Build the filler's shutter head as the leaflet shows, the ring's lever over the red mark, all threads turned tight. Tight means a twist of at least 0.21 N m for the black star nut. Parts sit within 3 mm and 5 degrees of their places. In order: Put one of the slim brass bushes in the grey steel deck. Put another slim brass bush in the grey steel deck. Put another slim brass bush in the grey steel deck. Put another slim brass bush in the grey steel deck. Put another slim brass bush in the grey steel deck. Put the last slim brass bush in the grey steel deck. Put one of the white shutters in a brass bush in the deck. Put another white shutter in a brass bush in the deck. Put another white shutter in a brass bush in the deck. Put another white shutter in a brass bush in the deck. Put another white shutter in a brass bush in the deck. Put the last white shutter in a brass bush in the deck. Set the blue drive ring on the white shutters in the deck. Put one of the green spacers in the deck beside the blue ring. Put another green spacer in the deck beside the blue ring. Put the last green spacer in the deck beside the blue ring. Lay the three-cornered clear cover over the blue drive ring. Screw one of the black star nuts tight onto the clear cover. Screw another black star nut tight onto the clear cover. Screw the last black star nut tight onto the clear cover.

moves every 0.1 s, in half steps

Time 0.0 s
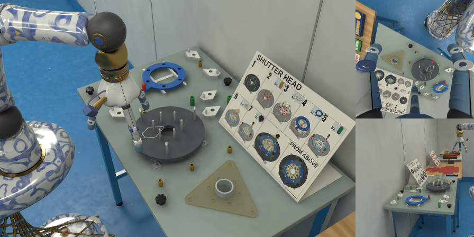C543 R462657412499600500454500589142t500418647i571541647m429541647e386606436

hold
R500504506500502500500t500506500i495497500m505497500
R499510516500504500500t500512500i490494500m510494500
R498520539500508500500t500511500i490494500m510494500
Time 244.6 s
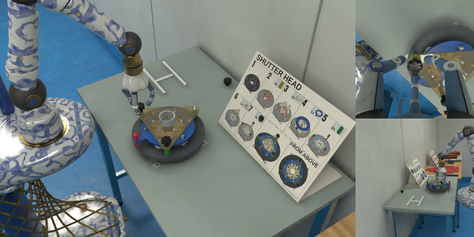C543 R456720501500600500588500453046t500469647i527515647m473515647e395605492

R501500498498382499500
R500500500499382502500
R500500500499380502500
R500500500500380500500
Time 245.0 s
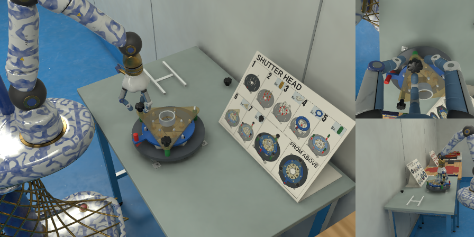C543 R456720501500600500593500538046t500469647i527515647m473515647e395605490

R500498500500380500500
R500498500500380500500
R500500500500380500500
R500500500498380499500
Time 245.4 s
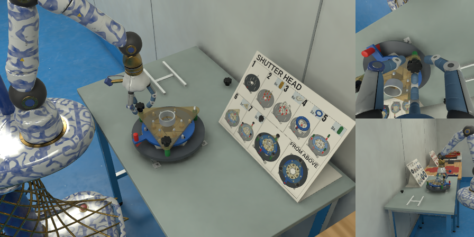C543 R456720501500600500530500595046t500469647i527515647m473515647e396605489

R500500500498380499500
R500500500500380500500t500504500i497499500m503499500
R500500500500380500500t500506500i495497500m505497500
R500500500500382500500t500506500
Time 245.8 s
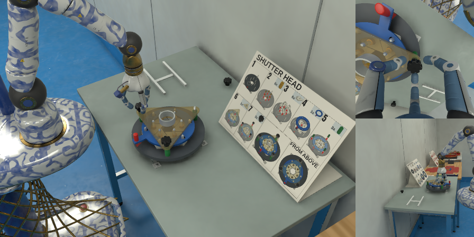C543 R456720501500600500445500584041t500472647i525514647m475514647e396605487

R500500500500380500500t500506500i495497500m505497500
R500500500500388500500t500506500i495497500m505497500
R500498500500430500500t500506500i495497500m505497500
R498498499500474500500t500501499i495497500m501500500e496500505
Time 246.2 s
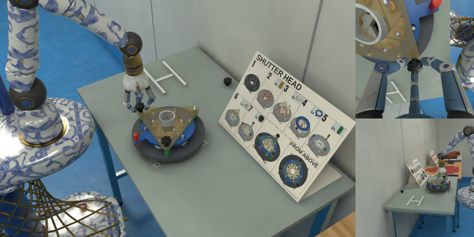C543 R457720501499600500403500525030t500478648i520512647m479511647e397605486

Rt500505498i496497498m505498498
Rt500509496i492495495m511495495
R500500500t500511496i491495495m511494495
R500500500500508500500
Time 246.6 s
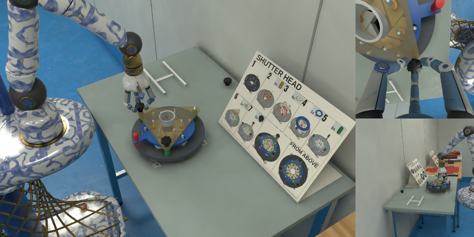C543 R456720501500600500403500524028t500478647i519511647m480511647e396605487

R500498500500550500500
R500498500500594500500
R500498500500616500500t500510496i490494495m510492495
R500498500500620500500t500511495i489493494m511491494
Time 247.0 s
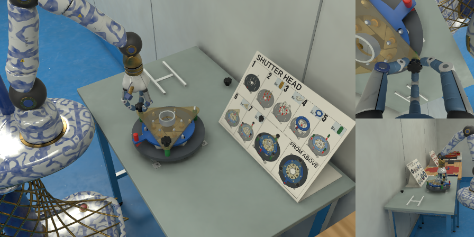C543 R456720501500600500423500564028t500478647i519511647m481512647e396605488

R500500500500622500500t500512495i487493494m513490494
R500498500500622500500t500513494i487492493m513490493
R500498500502622501500
R500498500502620501500
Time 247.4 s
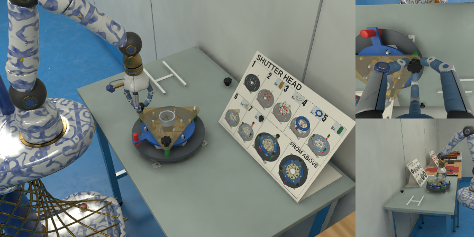C543 R456720501500600500513500599027t500479647i519511646m481512647e396605489

R500498500500622500500t500512495
R500498500500622500500
R500498500500622500500
R500498500500622500500
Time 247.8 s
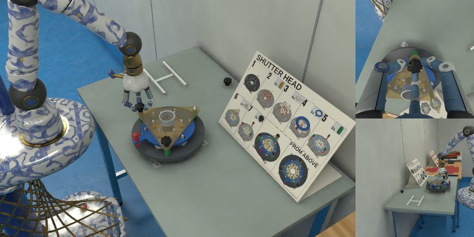C543 R456720501500600500579500562027t500479647i519511646m481512647e395605490

R500498500502622501500
R500498500502620501500
R499498497500620500500m512489493
R498498499500622500500
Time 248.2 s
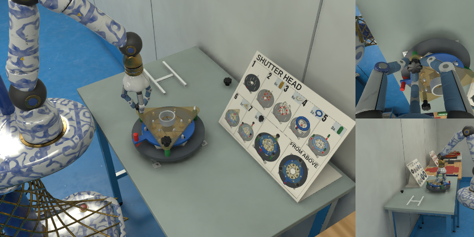C543 R456720501500600500594500467027t500479647i519510646m481512646e395605492

R500498500500622500500
R500498500500620500500
R498498499501622498500
R498498499501622498500e493500515
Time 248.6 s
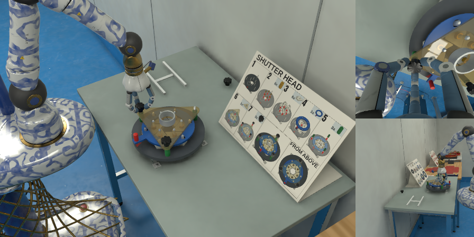C543 R456720501500600500533500406027t500479647i519511646m481511646e395605493

R498498499500622500500
R500498500500620500500
R498498499500620500500
R498498499500622500500
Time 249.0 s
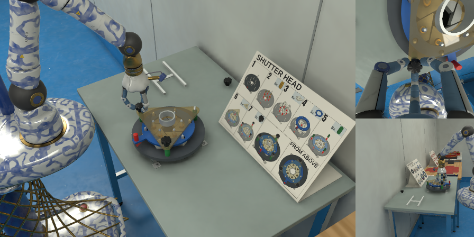C543 R456720501500600500448500415027t500478647i519510646m481511646e394605496

R500498500500622500500i486493494m511489494
R500498500500612500500t500510496i489495495m509491495
R500498500500566500500t500503499i497498499m503497499
R500498500500510500500t500499500i501500500m500501500
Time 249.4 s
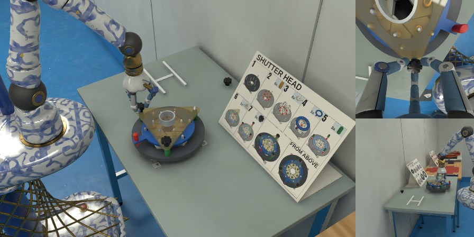C543 R456720501500600500404500471028t500478647i519511646m481511647e394606499

R500498500500450500500t500499500i502500500m499501500
R500500500500408500500t500498500i502500500
R500500500500390500500t500498500i502500500m498501500
R498500499500388500500t500494500i504503500m495503500
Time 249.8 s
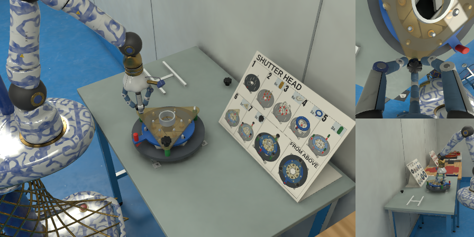C543 R456720501500600500433500426033t500475647i521511647m479512647e394605497

R500498500500386500500t500493500i506504500m494504500
R500500500500388500500t500495499i504503500m496503500
R500500500500388500500
R500500500500386500500i501501500m499500500
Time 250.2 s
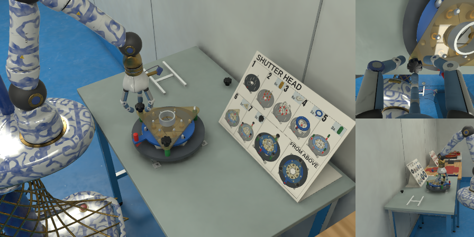C543 R456720501500600500500500400045t500469647i526515647m474515647e395605494

R500498500500386500500
R500498500500388500500
R500500500500388500500
R500500500500388500500
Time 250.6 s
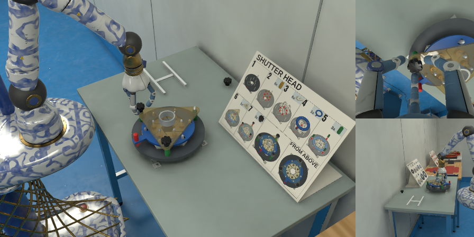C543 R456720501500600500574500433046t500469646i527515647m473515647e395605492

R500500500500386500500
R500500500500386500500
R500500500500386500500
R500500500500386500500
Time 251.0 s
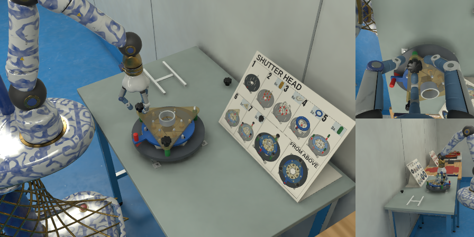C543 R456720501500600500598500521046t500469646i527515647m473515647e395605491

R500500500498388499500
R500500500498388499500
R500498500500386500500
R501498498500386500500
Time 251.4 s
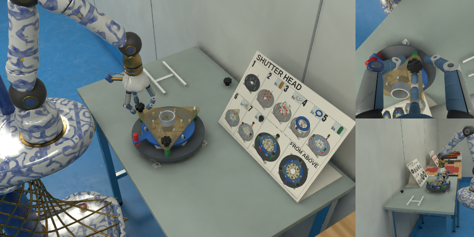C543 R456720501500600500551500586046t500469646i527515647m473515647e396605489

R500500500500388500500
R500500500498386499500t500502500i497499500m503498500
R500500500498386499500t500505500i495497500m505497500
R498500499500388500500
